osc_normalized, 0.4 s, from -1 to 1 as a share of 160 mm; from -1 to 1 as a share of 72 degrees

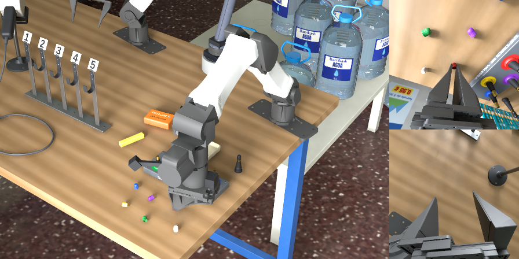R 240 -323 983, 50 21 -84, 70 -67 25, 75. L 512 364 876, -1 0 -100, -90 -44 1, 9. Camera 1230 1158 1887, -56 -57 -60, -72 70 1

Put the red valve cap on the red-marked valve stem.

[0.000, 0.000, 0.000, 0.000, 0.000, 0.000, -1.00, -0.021, -0.024, 0.207, -0.003, 0.005, 0.008, 0.86]
